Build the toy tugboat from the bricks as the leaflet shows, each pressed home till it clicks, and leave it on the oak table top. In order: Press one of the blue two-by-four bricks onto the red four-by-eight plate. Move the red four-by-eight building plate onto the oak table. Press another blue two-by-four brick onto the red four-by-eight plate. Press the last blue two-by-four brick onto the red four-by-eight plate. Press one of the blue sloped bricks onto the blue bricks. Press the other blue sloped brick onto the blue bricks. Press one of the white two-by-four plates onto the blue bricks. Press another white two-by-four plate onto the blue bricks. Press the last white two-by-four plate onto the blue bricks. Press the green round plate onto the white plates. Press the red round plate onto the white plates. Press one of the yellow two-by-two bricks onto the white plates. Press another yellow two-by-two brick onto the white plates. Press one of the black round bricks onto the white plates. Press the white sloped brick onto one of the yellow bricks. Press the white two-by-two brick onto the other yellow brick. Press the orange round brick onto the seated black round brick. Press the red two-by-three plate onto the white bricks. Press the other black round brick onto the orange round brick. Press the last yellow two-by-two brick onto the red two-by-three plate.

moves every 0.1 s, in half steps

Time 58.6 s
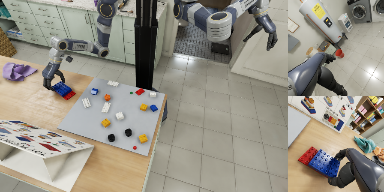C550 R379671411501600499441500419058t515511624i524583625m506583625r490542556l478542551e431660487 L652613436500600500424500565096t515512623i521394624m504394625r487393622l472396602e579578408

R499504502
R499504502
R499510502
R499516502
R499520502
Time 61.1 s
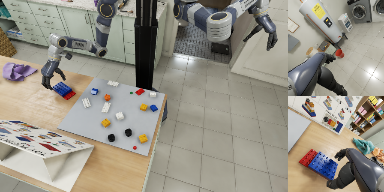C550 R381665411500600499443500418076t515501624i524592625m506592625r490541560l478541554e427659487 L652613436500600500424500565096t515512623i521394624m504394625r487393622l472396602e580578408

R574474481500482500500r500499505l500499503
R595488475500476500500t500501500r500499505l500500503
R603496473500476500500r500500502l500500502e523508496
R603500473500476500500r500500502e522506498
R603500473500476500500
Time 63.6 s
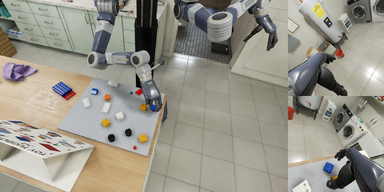C550 R517664374500600500548501412075t515501624i524591625m506591625r490540566l479540559e439642432 L653614436500600500424500565096t515512623i521394624m504394625r487393622l472396602e580578408

R515510495
R503502499498498499500
hold
hold
R497500503
hold
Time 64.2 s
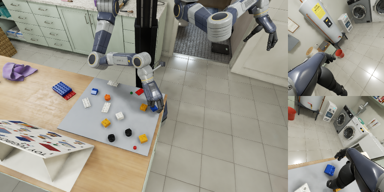C550 R518665374500600500550500413075t515501624i524591625m506591625r490540566l479540559e440642431 L653613436500600500424500565096t515512623i521394624m504394625r487393622l472396602e580578408

R497504503t500509500i500491500m500492500
R497514503t500512500i500488500m500488500
R497522503t500512500i500488500m500488500
R497524501t500503500i500499500m500498500
R497518501t501513499i499494500m500494499r500500498l500500499
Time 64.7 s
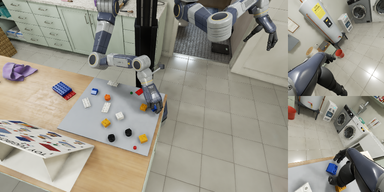C550 R518670374500600500550500413052t515513624i524580625m506580626r490540566l479540559e440644433 L653613436500600500424500565096t515512623i521394624m504394625r487393622l472396602e580578408

R497512501t500503500i500497500m500497500r499500500l500499501
Rt500503500i500497500m500497500r499500500l500500501
Rt499497500r500500501l500500501
hold
Rt500499500
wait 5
Rt500505500i500495500m500495500
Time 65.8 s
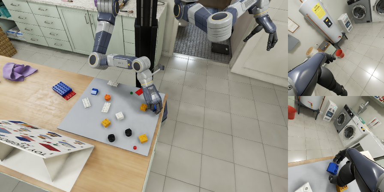C550 R518671374500600500550500413044t515517624i524576625m506576625r490540566l479539560e440644434 L653613436500600500424500565096t515512623i521394624m504394625r487393622l472396602e580578408

hold
Ri500495500m500495500
Rt500504500i500495500m500495500
Ri500495500m500495500
Rt500504500i500495500m500495500
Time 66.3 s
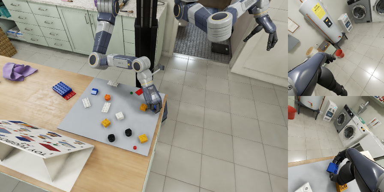C550 R518671374500600500550500413030t515523624i524568626m506568626r490540566l479539560e440644434 L653613436500600500424500565096t515512623i521394624m504394625r487393622l472396602e580578408

Rt500499500i500494500m500495500
Rt500504499i500498499m500498499
Rt501515497i499495498m500495498r500500497l500500498
Rt502525493i499492497m500492496l501500497
R497486503t502525493i498489497m499490496r500500497
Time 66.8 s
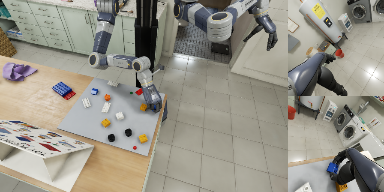C550 R518671374500600500550500413026t515525624i524567625m507567625r490540564l479539557e440644434 L653613436500600500424500565096t515512623i521394624m504394625r487393622l472396602e580578408

R497464503i498487497m499488496r500500497l501501497
R481456505500506500500m499488495r500500497
R448466512500514500500r500500497l500500498
R419480516500522500500r500500497l500500498
R403492518500526500500e458522544
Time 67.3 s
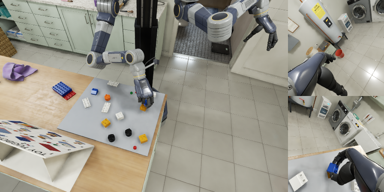C550 R505663376500600499539499408026t515525624i523566626m506566625r490540559l479540554e436645437 L653614436500600500424500565096t515512623i521394624m504394625r487393622l472396602e580578408

R397498518502526501500t502524493i499488496m500489496r500501497l500501498
R396500520502526501500
R398500521500528500500
R398500519500528500500r500501499l500501498
R397500518501528503500e481518555
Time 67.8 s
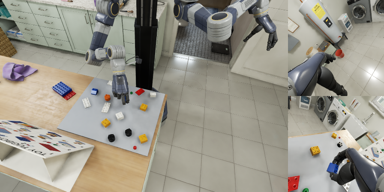C550 R477663380501600499513499401026t515525624i524566625m506566625r490541557l478541551e428653453 L653613436500600500424500565096t515512623i521394624m504394625r487393622l472396602e580578408

R396500520501528503500e484514554
R396500520502528501500r499501499
R398500519502526501500
R398500519499526502500
R398500519499528502500
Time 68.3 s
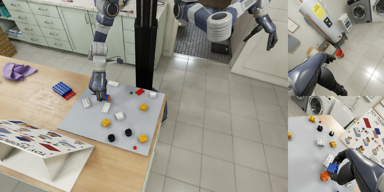C550 R449663385500600499487499401026t515525624i524566625m506566625r490542556l478542551e426657468 L652613436500600500424500565096t515512623i521394624m504394625r487393622l472396602e580578408

R398500519500528500500e498506533
R398500519500526500500e494502528
R398500521502526501500e496500522
R398498521502528501500e495498518
R398498519499528502500e491498514
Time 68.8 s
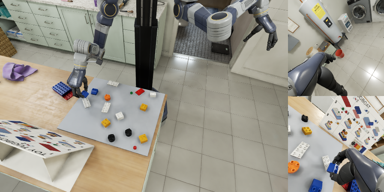C550 R421663390500600500462500408026t515525624i524566625m506566625r490542556l478542551e426658476 L652613436500600500424500565096t515512623i521394624m504394625r487393622l472396602e580578408

R398500519499528502500e488496510
R405500519500526500500e484494507
R412500518500524500500
R428502513499518502500
R451508511499514502500
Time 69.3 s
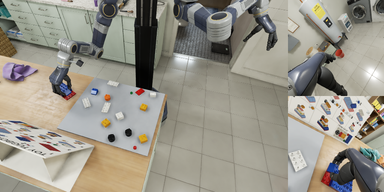C550 R397664393500600500443500418026t515525624i524566625m506566625r490542556l478542551e423657478 L652613436500600500424500565096t515512623i521394624m504394625r487393622l472396602e580578408

R472510506
R490506505500504500500
hold
hold
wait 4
R502500501
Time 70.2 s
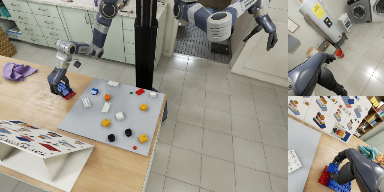C550 R395665394500600500441500419026t515525624i524566625m506566625r490542556l478542551e423657479 L652613436500600500424500565096t515512623i521394624m504394625r487393622l472396602e580578408

hold
hold
Rt503524492r500501500
hold
R499502502
R499506502
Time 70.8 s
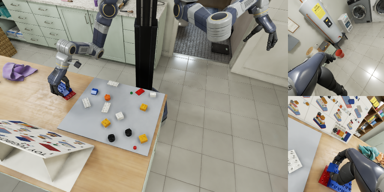C550 R396665394500600500441500419026t515525624i524566625m506566625r490543556l478542551e423657479 L652613436500600500424500565096t515512623i521394624m504394625r487393622l472396602e580578408

R499510502
R500514500
R500516500
R501516503
R499512504
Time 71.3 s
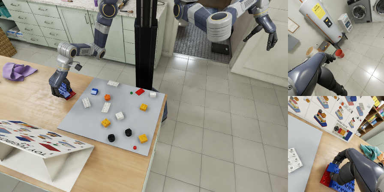C550 R396669394500600500441500419026t515525624i524566625m506566625r490543556l478542551e426659480 L652613436500600500424500565096t515512623i521394624m504394625r487393622l472396602e580578408

R497508503
R499504504
R499504502
hold
R499502502
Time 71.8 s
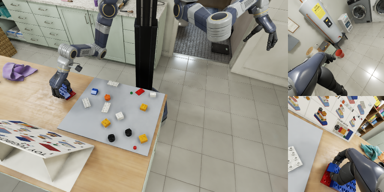C550 R395671394500600500441500419026t515525624i524566625m506566625r490543556l478542551e427659480 L652613436500600500424500565096t515512623i521394624m504394625r487393622l472396602e580578408

R501504503
R501506503
R501512503
R499520502500500500500
R499524502
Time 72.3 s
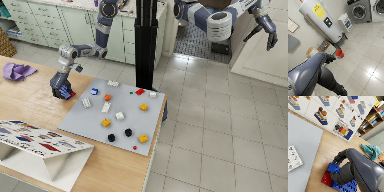C550 R395672394499600499441499419026t515525624i524566625m506566625r490543556l478542551e429660481 L653613436500600499424500565096t515512623i521394624m504394625r487393622l472396602e579578408

R499524502
R499526502
R499524502
R499516502
R499510502
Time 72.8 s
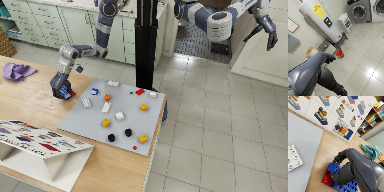C550 R395672394499600499441498419026t515525624i524566625m506566625r490543556l478542551e429660481 L653614436500600500424500565096t515512623i521394624m504394625r487393622l472396602e579578408

R499508502
hold
hold
R499504502t501512497i499494498m500494498
R499500502t500499500i500499500m500499500e492498503
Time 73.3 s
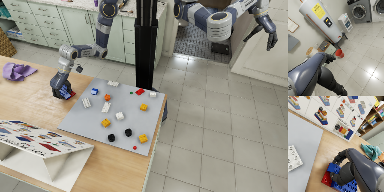C550 R395672394499600499441499419026t515525624i524566625m506566625r490543556l478542551e429660481 L653613436500600500424500565096t515512623i521394624m504394625r487393622l472396602e579578408

R499500502t500498500i500501500m500501500
Rt500498500i500503500m500503500
R500498504t500498500i500504500m500504500
R501492503t500494500i500508500m500508500r500499502l500499501
R499480502t500496500r500500504l501498505
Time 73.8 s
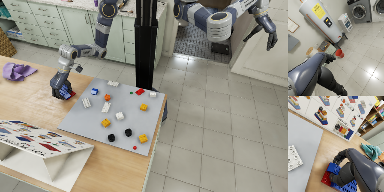C550 R395672394500600500441499419036t515520624i524571625m506571625r490543556l478542551e428659481 L652613436500600500424500565096t515512623i521394624m504394625r487393622l472396602e580578408

R499470502r500499504l500499504
R499464502r500498506l501498504
R499466502r500498505l500499504
R501478503t500500501r500499504l501499504
R499492502
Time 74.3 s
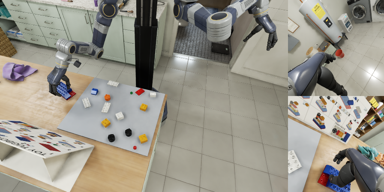C550 R395664394499600500441499419043t515517624i524575625m506575625r490540564l478539558e423657479 L652613436500600500424500565096t515512623i521394624m504394625r487393622l472396602e580578408

Rr500500502
Rl500500501
Ri500501500
Rt500497500i499505501m500496498
Rt500488501i497515502m499483488
Rt500478500i495520501m499470469
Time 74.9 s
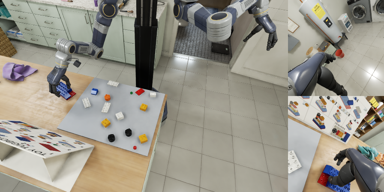C550 R395664394500600500441499419049t515510625i522586627m506563617r490540566l478539560e422657478 L652613436500600500424500565096t515512623i521394624m504394625r487393622l472396602e580578408

Rt501478499i495523498m500475459
Rt500482497i494515496m501487468
Rt500490498
Ri498503499m500499494
Rm500500495
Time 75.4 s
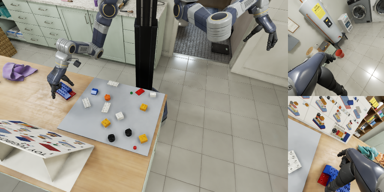C550 R395664394500600500441499419072t515488623i515606623m506543578r490540566l478539560e422657478 L652613436500600500424500565096t515512623i521394624m504394625r487393622l472396602e580578408

hold
R501498503500498500500t500504501i500490502
R506498502500492500500t500512502i500488502
R509496504498484499500t500513501i500488501
R516496504498476499500t500512498i500488492
